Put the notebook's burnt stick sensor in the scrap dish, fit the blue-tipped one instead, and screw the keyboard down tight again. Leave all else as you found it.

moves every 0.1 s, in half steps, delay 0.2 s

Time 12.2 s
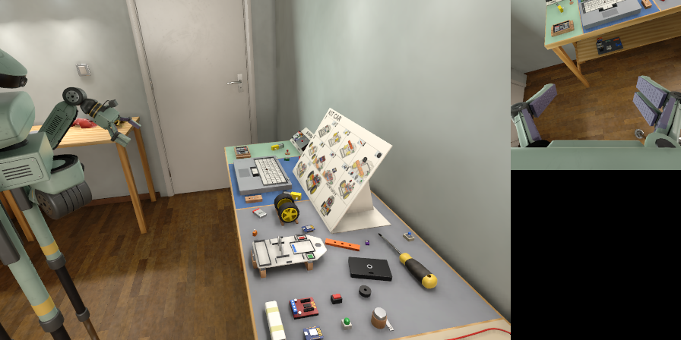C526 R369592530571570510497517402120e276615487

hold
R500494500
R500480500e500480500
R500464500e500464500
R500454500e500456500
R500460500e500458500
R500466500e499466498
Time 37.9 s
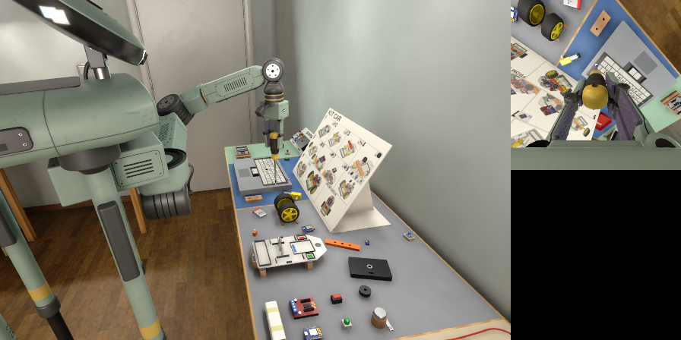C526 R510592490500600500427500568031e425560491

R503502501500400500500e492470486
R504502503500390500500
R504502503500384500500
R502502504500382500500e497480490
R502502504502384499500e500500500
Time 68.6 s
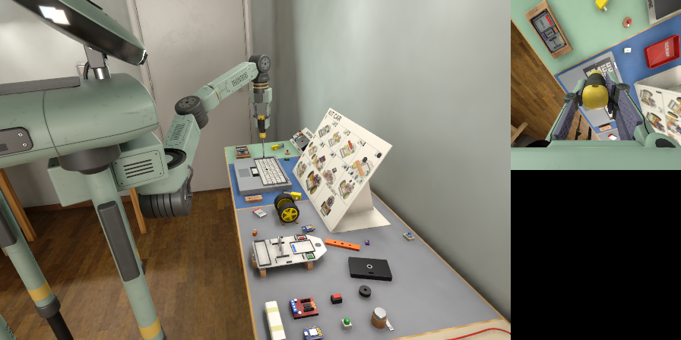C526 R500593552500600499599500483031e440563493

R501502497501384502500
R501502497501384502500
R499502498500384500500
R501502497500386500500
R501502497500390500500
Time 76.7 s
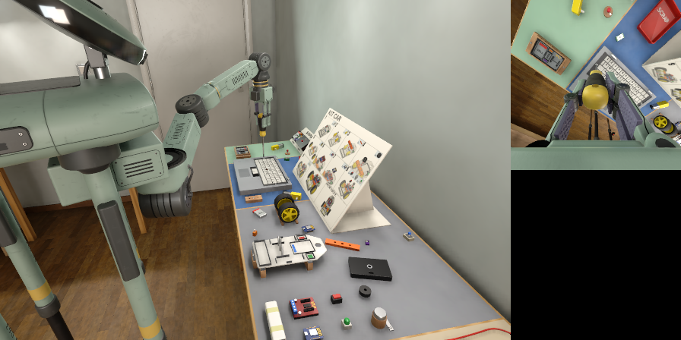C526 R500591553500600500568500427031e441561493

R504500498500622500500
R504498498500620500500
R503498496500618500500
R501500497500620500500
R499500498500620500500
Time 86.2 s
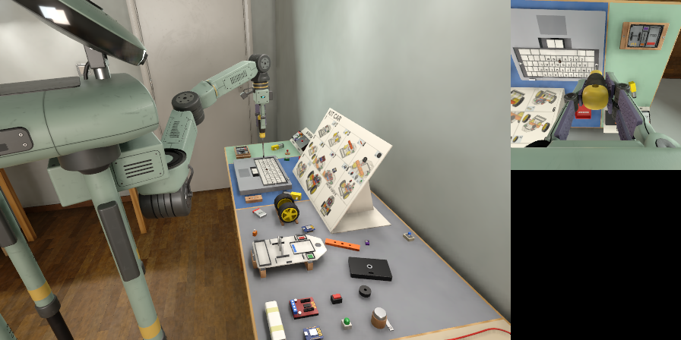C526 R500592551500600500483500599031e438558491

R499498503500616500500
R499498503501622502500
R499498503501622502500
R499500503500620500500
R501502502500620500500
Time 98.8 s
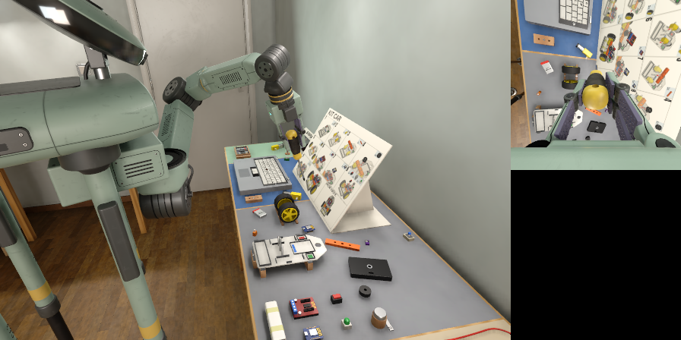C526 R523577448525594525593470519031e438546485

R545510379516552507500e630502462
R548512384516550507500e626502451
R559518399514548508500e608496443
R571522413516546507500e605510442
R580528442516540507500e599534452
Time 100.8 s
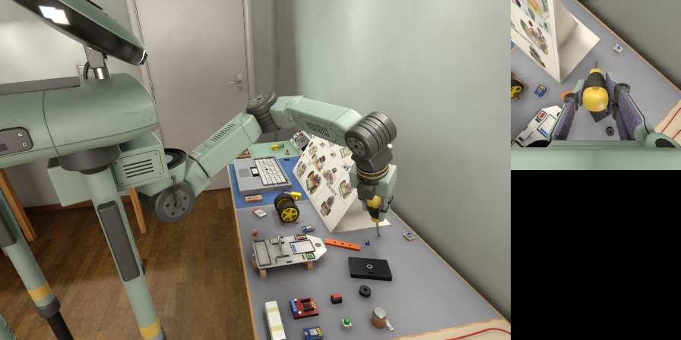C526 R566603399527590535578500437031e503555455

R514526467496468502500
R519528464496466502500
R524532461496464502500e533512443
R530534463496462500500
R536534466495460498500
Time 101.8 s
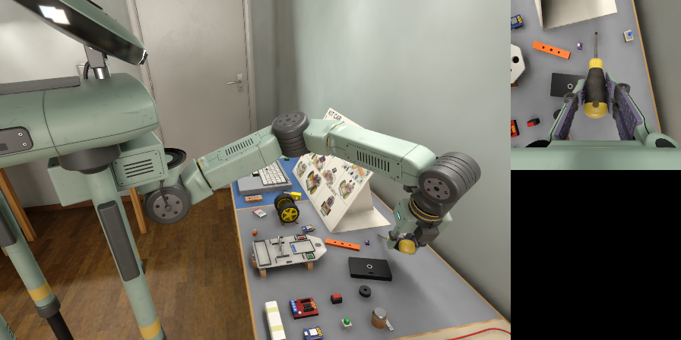C526 R579618382501591541600501496031e520564426

R534532495496476497500e508516461
R522530495496486497500e505512477
R513526495496494497500
R506526494
R503522496
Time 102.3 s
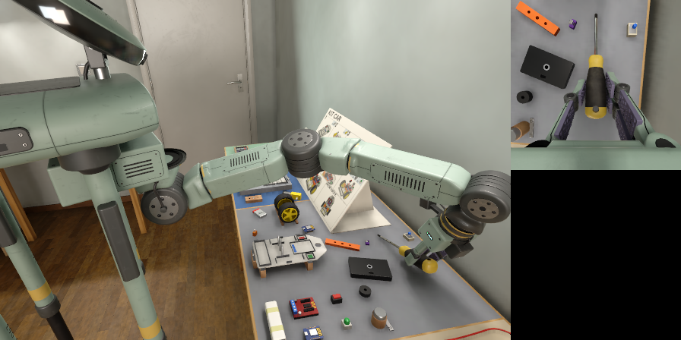C526 R588626380491592539597500523031e524571412

R501520497495502498500
R501518497
R502518499
hold
hold
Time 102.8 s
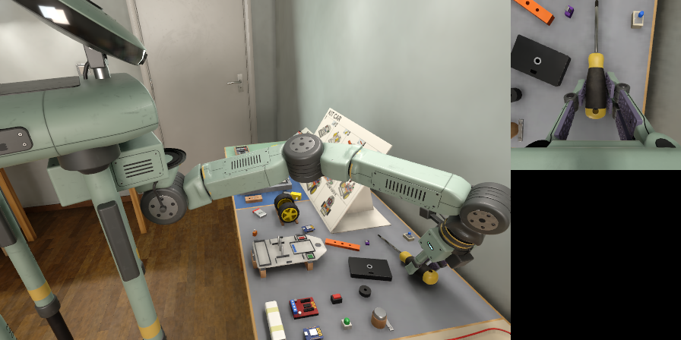C526 R589632378491592538597500523031e524573412

hold
hold
R502502499497500499525
hold
hold
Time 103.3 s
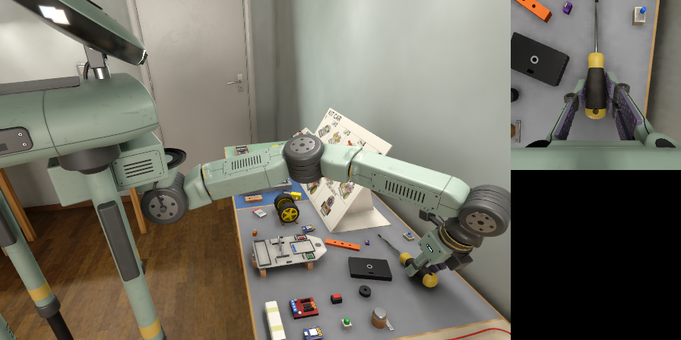C526 R589633378491592538597500523031e524574412

hold
hold
hold
hold
hold
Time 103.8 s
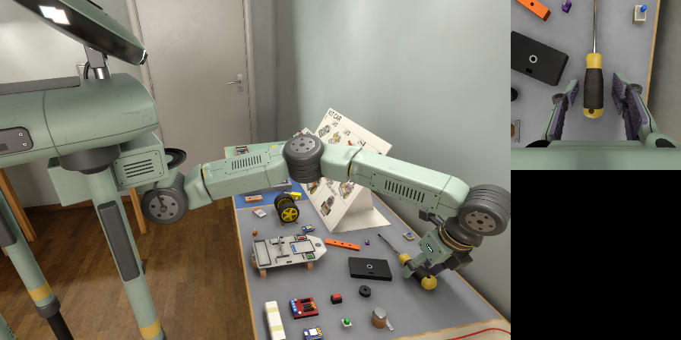C526 R589633378491593537597500523056e524574413

R503456489
R503414480499504498503
R490406490495514496500
R474430514493524492500
R459456538489536488500
R447476550485546485500
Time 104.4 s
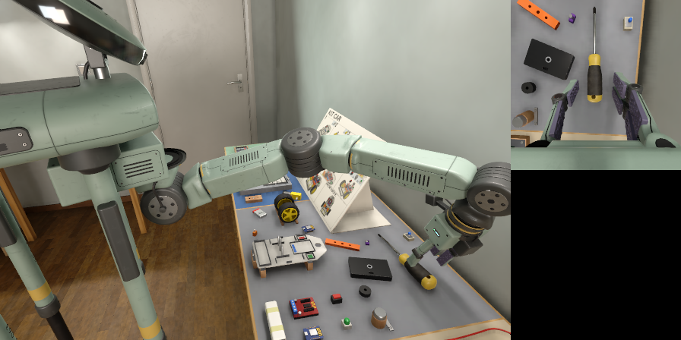C526 R589620376494593535598499519059e523567412

R436486563484552484500
R429488571484556484500e424502668
R423486579485556485500e413526665
R421486585490550485500e400526646
R420488587496544489500e393522625
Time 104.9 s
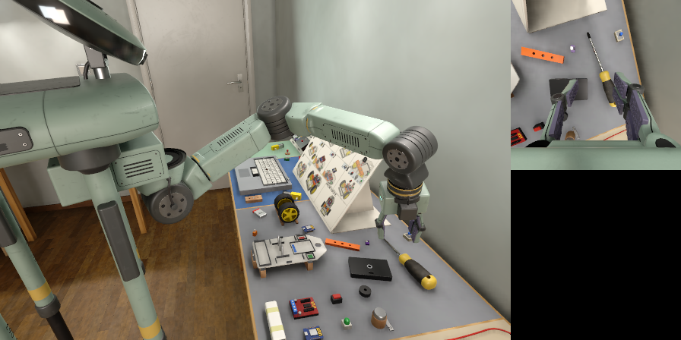C526 R574612389520596521596484478059e508557449

R421490589502538492500
R422492595507534496500
R425492596509530500500
R424494599512528500500
R424496599515524503500
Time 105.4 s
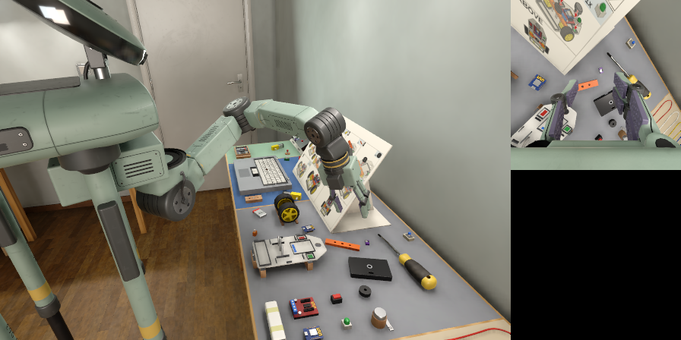C526 R554609412536593508578474443059e480563481

R427496600519522505500
R428496601520522507500e384514530
R426498602518522508500e383514519
R429498603518520508500e388520512
R432500604519518510500e396528507
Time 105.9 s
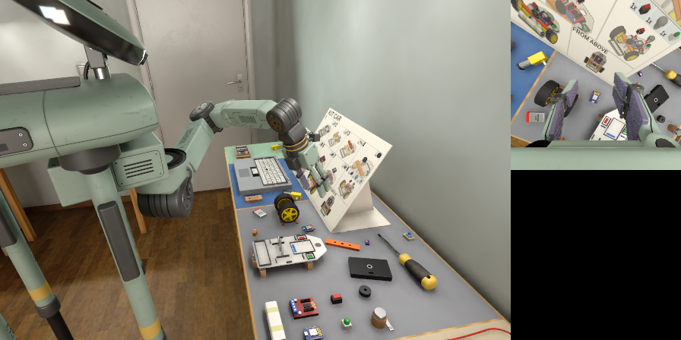C526 R534607439537592512563485424059e449569494

R433502606517518511500
R433502606515518510500
R434500605514518508500
R436502608511520508500
R441506608507520505500
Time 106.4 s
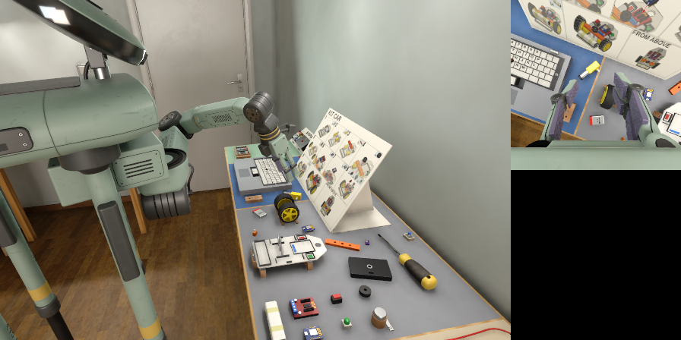C526 R516607466533592520548502413059e420577495

R443506607504518500500
R446508605503520496500
R450510608499520494500
R452512608494520489500e457566476
R459520600493520488500e468566479
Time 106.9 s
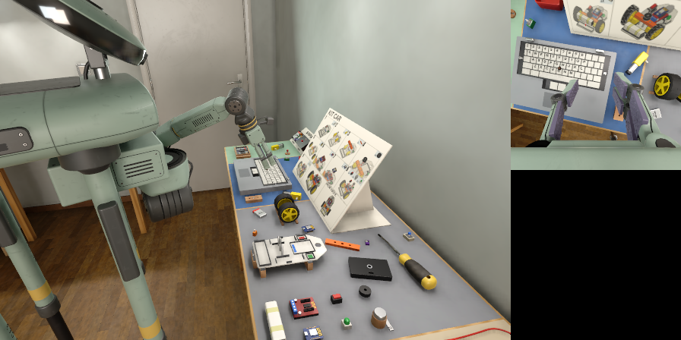C526 R500608495535592519531508405059e397591490

R471532580496516489500e482558485
R486546553498510492500
R499560528
R505558509500502500500
R506534499
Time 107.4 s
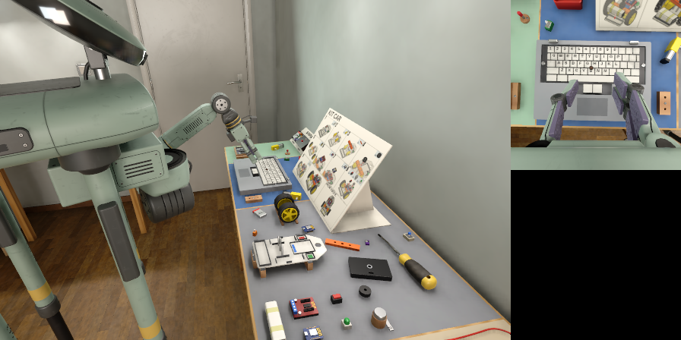C526 R491615518546588508516500401059e390607485

hold
hold
hold
R500520500
R500540500
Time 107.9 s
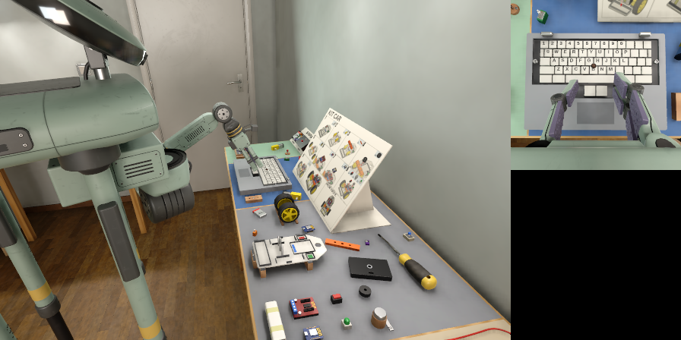C526 R491623519546588507516500401059e390611484

R500538500
R500524500
R500512500
hold
hold
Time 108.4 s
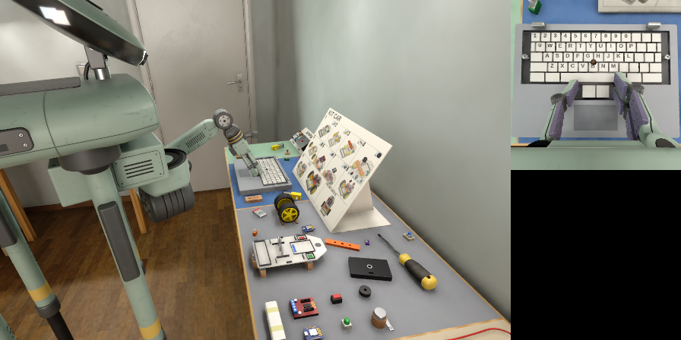C526 R491630519546588507516500401059e389616482

R499498498500500500479
hold
R500500500
hold
hold
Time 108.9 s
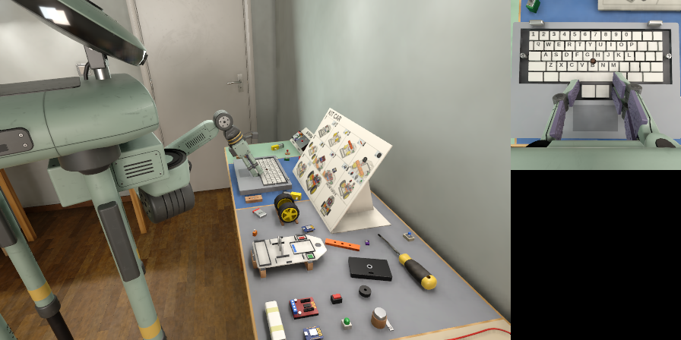C526 R491630519546588507516500401052e389616482

hold
hold
hold
R502500499
R501498497501500497500
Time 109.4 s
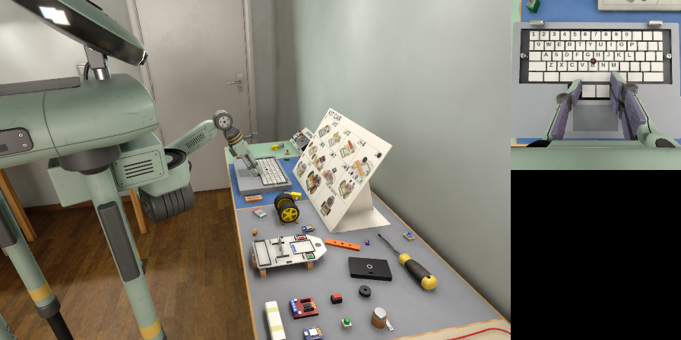C526 R491630519546588507516500401047e389616482

R501494497
R501490497
R500486500
R500486500498500501500
R498490501
R498494501
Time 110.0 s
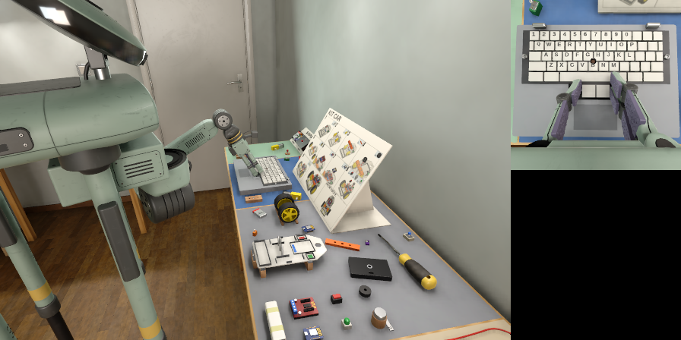C526 R491629519547588508516501401047e389615482

hold
hold
R500486500
R499476498
R493480495500498500500
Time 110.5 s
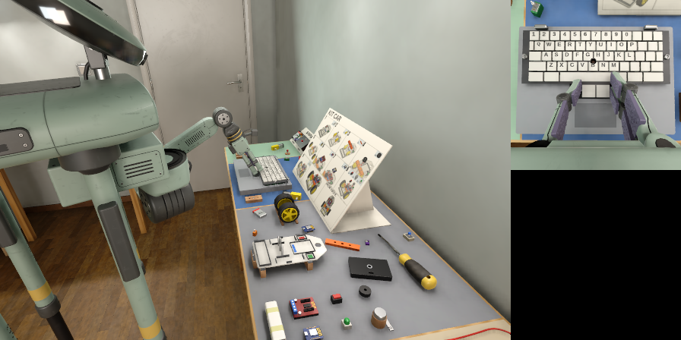C526 R491627519546588507516500401047e389614482

R489492492500496500500
R485498490499494498500
R485500490499494498500
R485500490500494500500
R485500490500494500500
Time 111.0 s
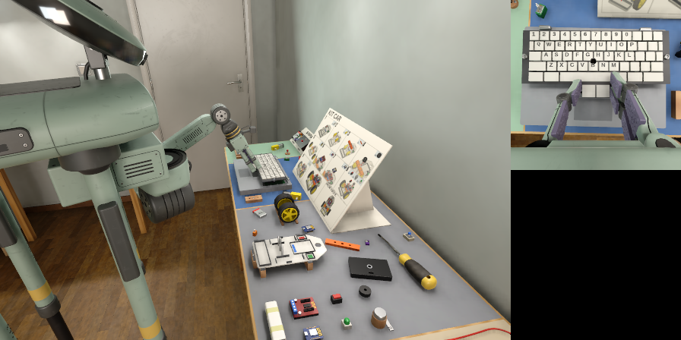C526 R489624517546588509518500402047e387612482

R484500488500494500500
R484498488500494500500
R485498490500494500500
R485500490500494500500
R485500490500494500500
